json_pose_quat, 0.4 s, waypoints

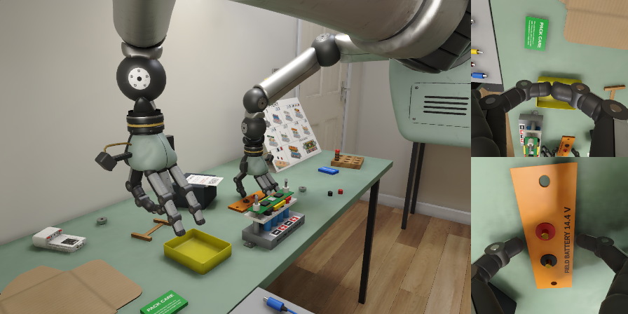R 552 -82 12, 0 0 -100, -100 4 0, 58, tips 0 -39 135, 23 102 130, 0 37 137, -23 102 129. L 442 398 175, -1 0 -100, 100 0 -1, 0, tips 0 10 128, 23 -91 138, 0 -4 130, -23 -91 138. Base. Camera -1 737 428, 58 -77 -27, -80 -60 -1
{"right": {"position": [0.552, -0.082, 0.012], "rotation": [0.001, -0.693, 0.721, -0.003], "gripper": 0.058, "thumb": [0.000, -0.039, 0.135], "index": [0.023, 0.102, 0.130], "middle": [0.000, 0.037, 0.137], "ring": [-0.023, 0.102, 0.129]}, "left": {"position": [0.442, 0.398, 0.175], "rotation": [0.004, -0.706, -0.708, 0.003], "gripper": 0.000, "thumb": [0.000, 0.010, 0.128], "index": [0.023, -0.091, 0.138], "middle": [0.000, -0.004, 0.130], "ring": [-0.023, -0.091, 0.138]}, "base": [0.000, 0.000, 0.000]}

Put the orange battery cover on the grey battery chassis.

{"right": {"position": [0.552, -0.082, 0.007], "rotation": [-0.002, -0.696, 0.718, -0.002], "gripper": 0.057, "thumb": [0.000, -0.037, 0.133], "index": [0.023, 0.102, 0.129], "middle": [0.000, 0.035, 0.134], "ring": [-0.023, 0.103, 0.129]}, "left": {"rotation": [0.004, -0.706, -0.709, -0.002], "thumb": [0.000, 0.009, 0.128], "middle": [0.000, -0.003, 0.129]}, "base": [0.000, -0.001, 0.000]}
